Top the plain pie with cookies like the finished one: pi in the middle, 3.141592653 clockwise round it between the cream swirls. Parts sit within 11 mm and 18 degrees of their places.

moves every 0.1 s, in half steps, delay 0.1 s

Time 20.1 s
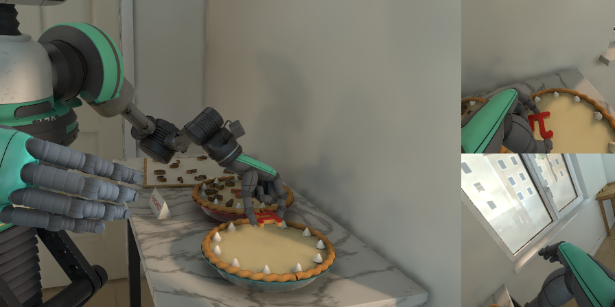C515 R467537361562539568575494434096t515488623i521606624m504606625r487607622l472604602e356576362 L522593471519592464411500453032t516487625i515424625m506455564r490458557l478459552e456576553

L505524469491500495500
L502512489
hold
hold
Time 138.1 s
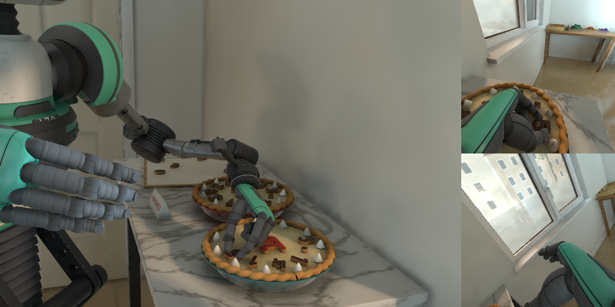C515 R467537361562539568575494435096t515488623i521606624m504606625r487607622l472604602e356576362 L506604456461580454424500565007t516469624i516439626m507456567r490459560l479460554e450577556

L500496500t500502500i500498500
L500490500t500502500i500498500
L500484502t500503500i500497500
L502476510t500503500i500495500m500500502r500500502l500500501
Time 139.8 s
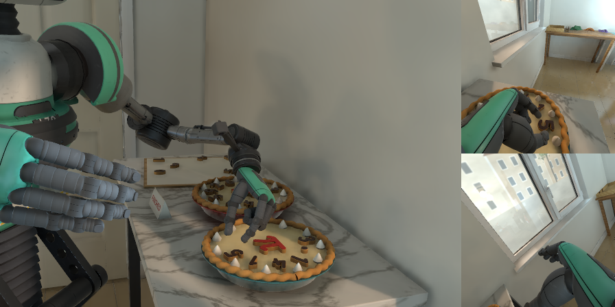C515 R467537361562539568575494435096t515488623i521606624m504606625r487607622l472604602e356576362 L507596461461580454424500565014t515473624i515432626m506457574r490460566l478460559e452569563

L500476502496500503500t500505500i500496499e515466516
L500464514493498507500e501474518
L501468551490492510500
L499486587490486510500
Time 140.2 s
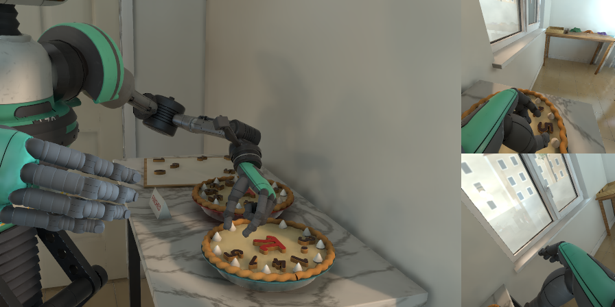C515 R467537361562539568575494435096t515488623i521606624m504606625r487607622l472604602e356576362 L507592462460578452423500564019t515477624i515429625m506457574r490460566l479461560e455561567

L496496598491486508500
L496498584493488505500e451436547
L498500571494490503500e444478530
L498500569496490503500
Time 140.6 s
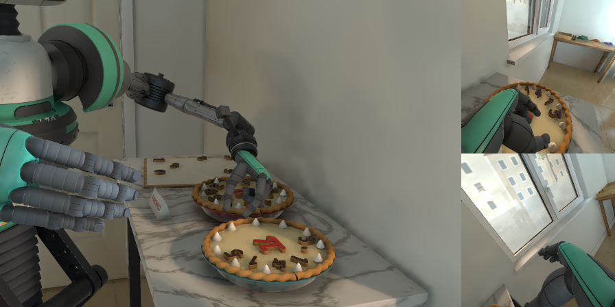C515 R467537362562539568575494435096t515488623i521606624m504606625r487607622l472604602e356576362 L506590478460572443418500557020t515478624i515429625m506457574r490460566l479461560e446547578

L498500582495488505500
L495502612493482505500
L491504639493474505500
L482506653493464505500e368542486
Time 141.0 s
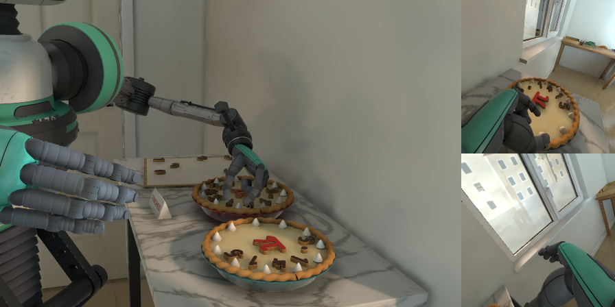C515 R467537361562539568575494435096t515488623i521606624m504606625r487607622l472604602e356576362 L506590494464569437413500550020t515478624i515429625m506457574r490460566l479461560e430553581

L473508651494456503500
L464510646496446503500
L457512637498438502500
L451512626498432502500e363498444
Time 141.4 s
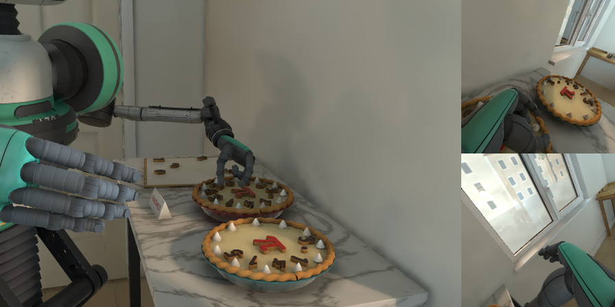C515 R467537361562539568575494435096t515488623i521606624m504606625r487607622l472604602e356576362 L503591523484565426402501522020t515478624i515429625m506457574r490460566l479461560e403560576

L449514614500430502500e373490436
L447514602502430502500e385482430
L446514590502430502500e398476428
L447514582502428502500e413466432
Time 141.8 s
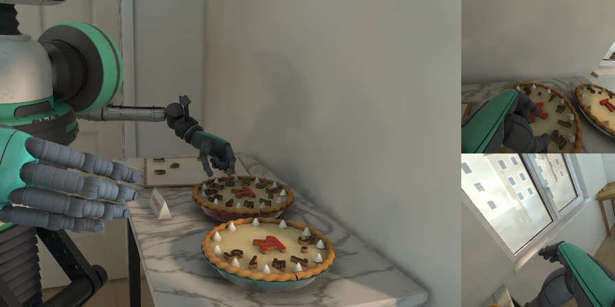C515 R467537361562539568575494435096t515488623i521606624m504606625r487607622l472604602e356576362 L494593546519565426403500475020t515478624i515429625m506457574r490460566l479461560e378559564

L450514574502428502500e423470428
L451512567504430501500e435490418
L450512563504430501500e453518403
L452512561503430504500e464536397
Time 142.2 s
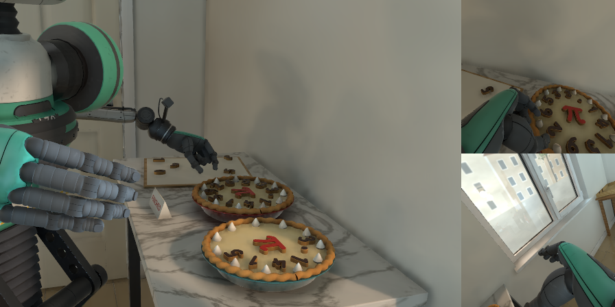C515 R467537361562539568575494434096t515488623i521606624m504606625r487607622l472604602e356576362 L486596563551566445427499432020t515478624i515429625m506457574r490460566l479461560e362553549

L453512559503430504500e484548395
L454516561503430506500e501560400
L456514562501428506500e513562412
L456516562501428506500e525560433
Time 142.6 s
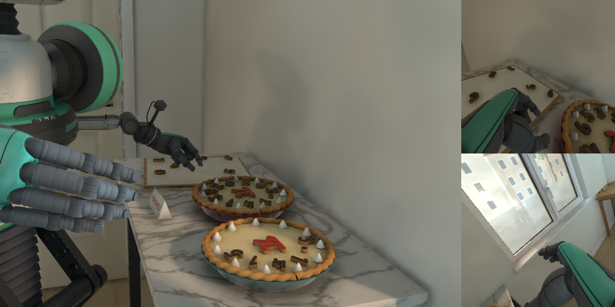C515 R467537361562539568575494434096t515488623i521606624m504606625r487607622l472604602e356576362 L477598576569568476467500406020t515478624i515429625m506457574r490460566l479461560e357562529

L456514564501428504500e531552456
L457516568501428504500e534548484
L460516572499428506500e538542518
L462518575499428506500e539534552
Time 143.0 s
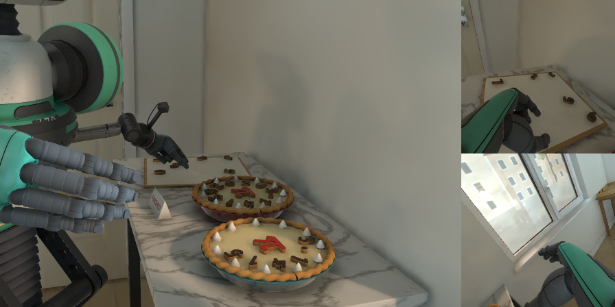C515 R467537361562539568575494434096t515488623i521606624m504606625r487607622l472604602e356576362 L468601591570570510515499401020t515478624i515428625m506457574r490460566l479461560e362571520

L466516583499428506500e542524582
L467518591497432507500e553522594
L471516590495438507500e564528580
L480516574495452505500
